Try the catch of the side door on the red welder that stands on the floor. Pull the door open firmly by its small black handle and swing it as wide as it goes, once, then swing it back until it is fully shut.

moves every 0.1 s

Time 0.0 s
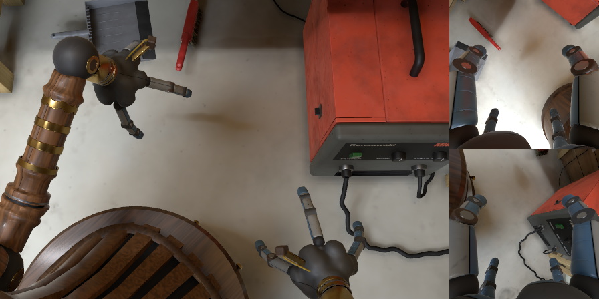C573 R538758277492580560598495520195t500390679i609500679m500609679r391500679e459711177 L441758365526594520596477483196t500610679i610500679m500390679r390500679e387713256

L500499500t500499500i499500500m500501500r501500500
R500499500 L502500500501501499500t500494500i494500500m500506500r506500500
L504502500502502499500t500488500i488500500m500512500r512500500
L504502499t500489500i488500500m500512500r512500500
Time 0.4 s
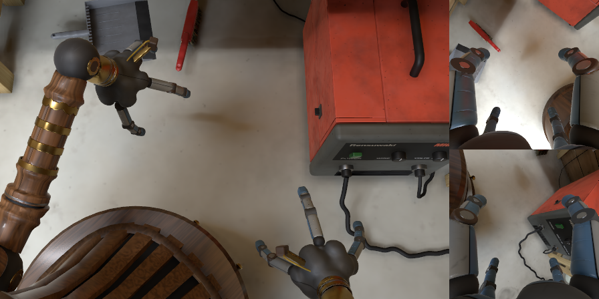C573 R539758277492580560598495520195t500390679i609500679m500609679r391500679e459711177 L443758365528594521595476481181t500600679i600500679m500400679r400500679e386713255

Lt500492500i489500500m500511500r511500500
L500499499500500499500t500495500i489500500m500511500r511500500
L500499500t500495500i489500500m500511500r511500500
Lt500494500i489500500m500511500r511500500
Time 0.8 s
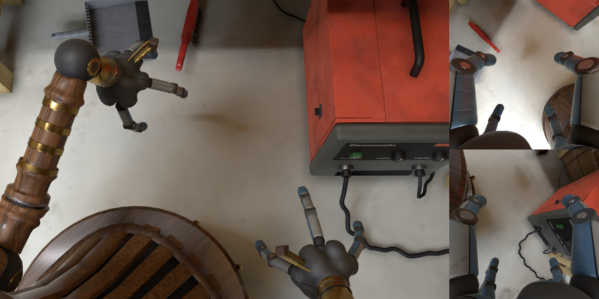C573 R539758277492580560598495520195t500390679i609500679m500609679r391500679e459711177 L443758365528594521595476481159t500592679i586500679m500414679r414500679e386713255

Lt500492500i489500500m500511500r511500500
Lt500492500i489500500m500511500r511500500
Lt500491500i488500500m500512500r512500500
Lt500491500i488500500m500512500r512500500
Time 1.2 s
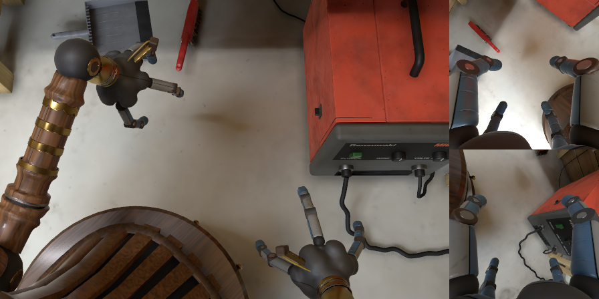C573 R539758277492580560598495520195t500390679i609500679m500609679r391500679e459711177 L443758365528594521595476481134t500581679i572500679m500428679r428500679e386713255

Lt500491500i488500500m500512500r512500500
Lt500491500i488500500m500512500r512500500
L501501500500501500500t500491500i488500500m500512500r512500500
L502504500500503499500t500489500i488500500m500512500r512500500
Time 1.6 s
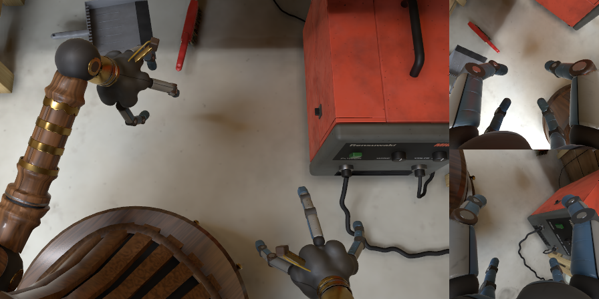C573 R539758277492580560598495520195t500390679i609500679m500609679r391500679e459711177 L443759365529594520595475480107t500569679i558500679m500442679r442500679e387713256

L503506501500505499500t500488500i487500500m500513500r513500500
L505508501499506498500t500488500i487500500m500513500r513500500e497501507
L507510502499507497500t500487500i487500500m500513500r513500500e496501510
L508511503499508497500t500487500i487500500m500513500r513500500e497502510
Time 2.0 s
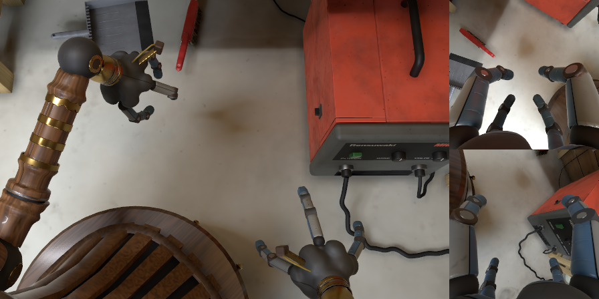C573 R538758277492580560598495520195t500390679i609500679m500609679r391500679e459711177 L446763366533593516591472471075t500552679i542500679m500458679r458500679e386714258

L509512503499509496500t500487500i487500500m500513500r513500500e498502511
L510513503499511495500t500487500i487500500m500513500r513500500e498502512
L511515503499512494500t500487499i486500499m500514499r513500499e499502513
L513515503499512493500t500487499i488500499m500512499r512500499e499502514
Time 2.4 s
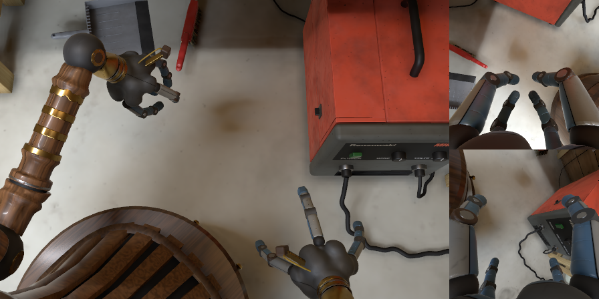C573 R538758277492580560598495520195t500390679i609500679m500609679r391500679e459711177 L451770367543590508582464456041t500535679i526500679m500474679r474500679e385715264

L515514504500512492500t500488499i494500499m500506499r506500499e500502515
L516514504500512491500t500489500i496500500m500504500r505500500e501502516
L518513504500512490500t500499500i497500499m500503499r503500499e502502517
L519511505501511489500t500492495i482500491m500518491r518500491e503502517
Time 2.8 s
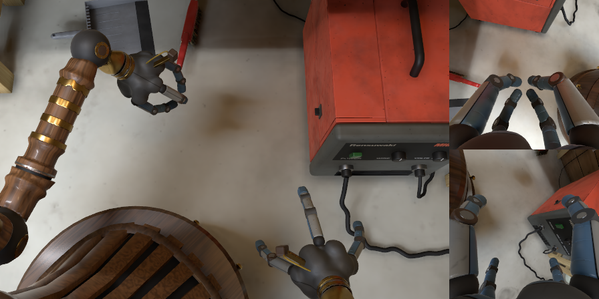C573 R539758277492580560598495520195t500390679i609500679m500609679r391500679e459711177 L460776369556583498567454442025t500525678i519500678m500481678r481500678e386716271

L520510505501510488500t500497500i499500500m500501500r501500500e504502516
L522509505502510486500t500499501e505502516
L523507505502509485500t500501503e506501516
L523505505503508485500t500497499i496500498m500504498r504500498e507501516
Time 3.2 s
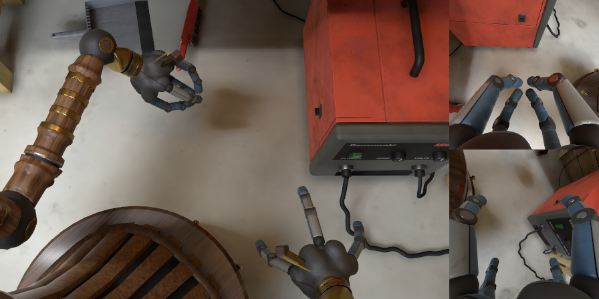C573 R538758277492580560598495520195t500390679i609500679m500609679r391500679e459711177 L470779371571570490546443432021t500522679i518500678m500482678r482500678e388717279

L523504505503507485500t500487493i481500489m500519489r519500489e508501514
L524503505503505484500t500500501i501500500m500499500r499500500e509502513
L524502505504503484500t500498499i497500498m500503498r503500498e509501511
L523501505504502484500t500504503i509499504m500492504r491499504e510500510
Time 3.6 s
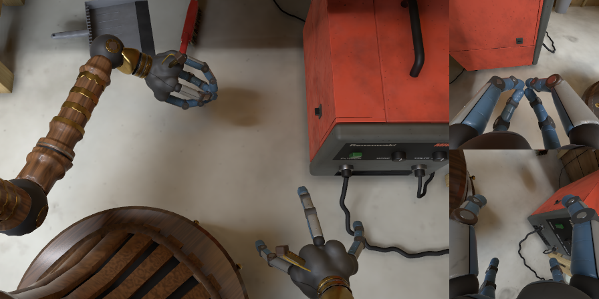C573 R539758277492580560598495520195t500390679i609500679m500609679r391500679e459711177 L482780373585551487526438426010t500517676i512501675m500487675r488501675e393717285

L522501504504501485500e511500509
L522501504504499486500e511501508
L520501504504498486500e510500506
L518500503504497487500i501500501r499500501e510500505
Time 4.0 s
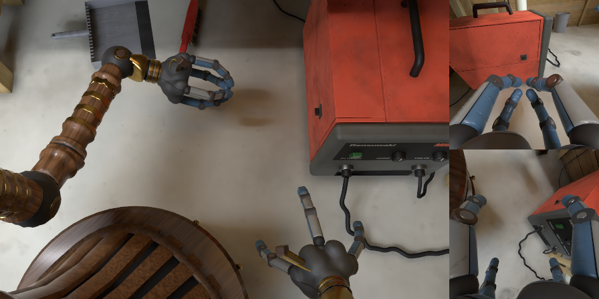C573 R538758277492580560598495520195t500390679i609500679m500609679r391500679e459711177 L491780375594532491513438423019t500520679i520500678m500481678r481500678e399717289

L516501502503496488500e510500504
L515502502503495489500e510500503
L514503501503495491500e510500502
L512503500502495492500e509500502
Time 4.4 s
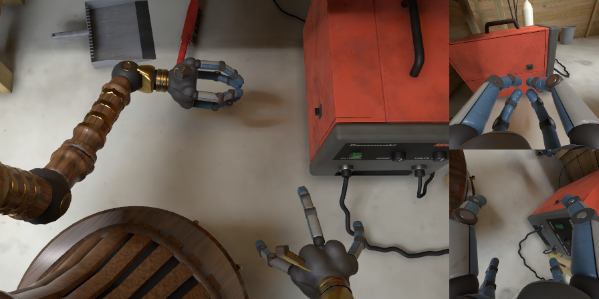C573 R538758277492580560598495520195t500390679i609500679m500609679r391500679e459711177 L498781376599517498509440421019t500520679i520500679m500481678r480500679e403717291

L510503500501495493500e508500502
L508504499501495494500e507500501
L507503499501496495500e506500500
L506502500501496496500
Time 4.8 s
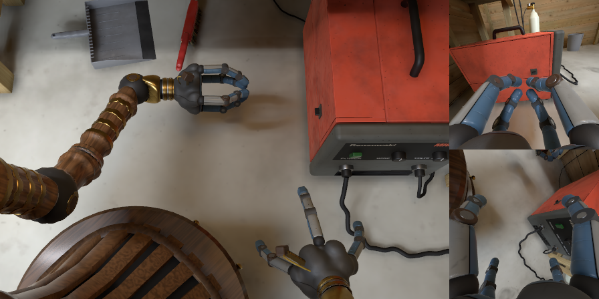C573 R538758277492580560598495520195t500390679i609500679m500609679r391500679e459711177 L502782377600508505509440420019t500520679i520500679m500481678r480500679e407717291

L505502499501497497500
L502502499501498498500
L502501499
L501500499500499500500
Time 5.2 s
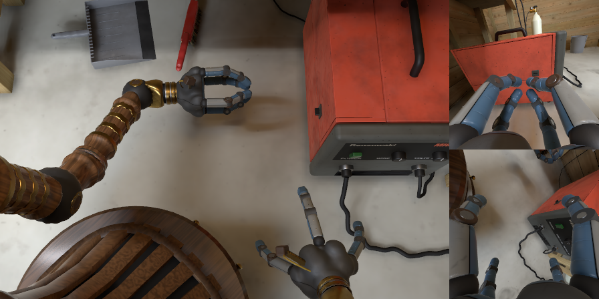C573 R539758277492580560598495520195t500390679i609500679m500609679r391500679e459711177 L503783376600505508509441420019t500520679i520500679m500481678r480500679e409717291

hold
L499499500
hold
hold
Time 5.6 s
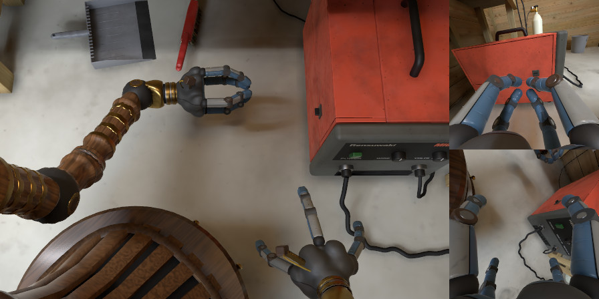C573 R539758277492580560598495520195t500390679i609500679m500609679r391500679e459711177 L503783377599505509510441420019t500520679i520500679m500481678r480500679e408717291

hold
L501500500501500500500
L502500501503500501500
L504500502505500501500
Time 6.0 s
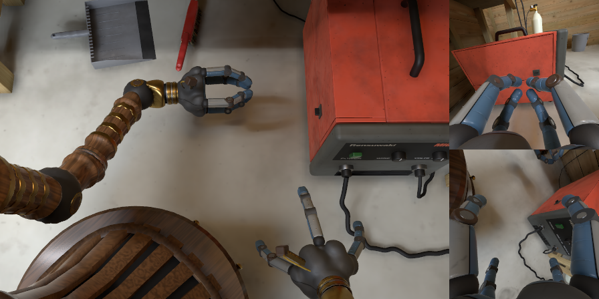C573 R539758277492580560598495520195t500390679i609500679m500609679r391500679e459711177 L504784377599506509510443418019t500520679i520500679m500481678r480500679e409717291

L506501503507500502500e519499500
L509501504509500503500e524498499
L510502503510501503500e524498500
L510503505511500504500e525497501
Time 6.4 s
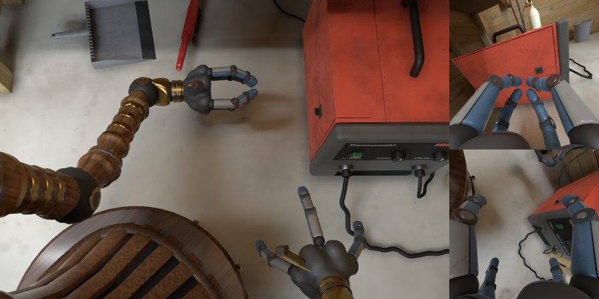C573 R539758277492580560598495520195t500390679i609500679m500609679r391500679e459711177 L507785379599508509512456411019t500520679i520500679m500481678r480500679e418717291

L512504504511500504500e527496501
L514504502511501504500e529495502
L514505502511502505500e530494503
L516504500511502505500e532492503
